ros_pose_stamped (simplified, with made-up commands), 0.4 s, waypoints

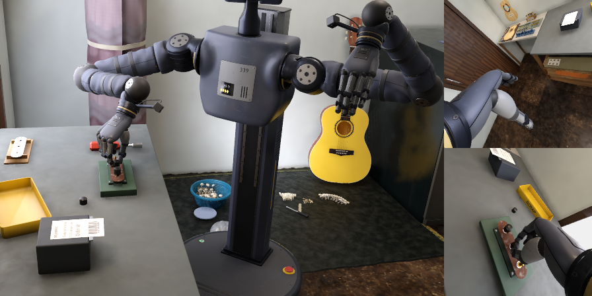R 469 -207 62, 0 0 -100, 99 -17 0, 5, tips 15 32 124, 16 61 125, 6 43 73, -10 41 65, -21 39 58. L 374 410 346, 0 0 -100, -100 0 0, 96, tips 15 12 123, 21 -106 124, 4 -106 125, -13 -107 122, -28 -104 102. Camera 1607 669 740, -83 -39 -40, -45 89 6
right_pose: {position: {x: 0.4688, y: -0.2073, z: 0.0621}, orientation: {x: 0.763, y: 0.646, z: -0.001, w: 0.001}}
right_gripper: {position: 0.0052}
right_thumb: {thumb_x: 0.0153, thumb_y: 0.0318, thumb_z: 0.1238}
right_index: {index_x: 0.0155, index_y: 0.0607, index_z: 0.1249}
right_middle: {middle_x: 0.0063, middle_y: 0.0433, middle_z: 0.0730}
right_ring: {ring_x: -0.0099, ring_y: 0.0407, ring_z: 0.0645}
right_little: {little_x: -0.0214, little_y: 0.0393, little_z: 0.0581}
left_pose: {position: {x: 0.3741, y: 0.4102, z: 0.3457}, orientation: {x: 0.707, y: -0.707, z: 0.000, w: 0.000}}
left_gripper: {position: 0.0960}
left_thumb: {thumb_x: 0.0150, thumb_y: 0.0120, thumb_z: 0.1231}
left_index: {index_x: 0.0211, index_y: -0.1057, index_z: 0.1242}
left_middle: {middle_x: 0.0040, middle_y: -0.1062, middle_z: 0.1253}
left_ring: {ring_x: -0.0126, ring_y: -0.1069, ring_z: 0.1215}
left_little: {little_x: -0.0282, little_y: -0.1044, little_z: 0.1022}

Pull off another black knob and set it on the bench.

right_pose: {position: {x: 0.4685, y: -0.2075, z: 0.0651}, orientation: {x: 0.763, y: 0.646, z: -0.001, w: 0.001}}
right_gripper: {position: 0.0000}
right_thumb: {thumb_x: 0.0211, thumb_y: 0.0733, thumb_z: 0.1011}
right_index: {index_x: 0.0246, index_y: 0.0211, index_z: 0.1006}
right_middle: {middle_x: 0.0064, middle_y: 0.0434, middle_z: 0.0688}
right_ring: {ring_x: -0.0099, ring_y: 0.0407, ring_z: 0.0602}
right_little: {little_x: -0.0204, little_y: 0.0405, little_z: 0.0542}
left_pose: {position: {x: 0.3741, y: 0.4105, z: 0.3456}, orientation: {x: 0.708, y: -0.706, z: 0.000, w: 0.000}}
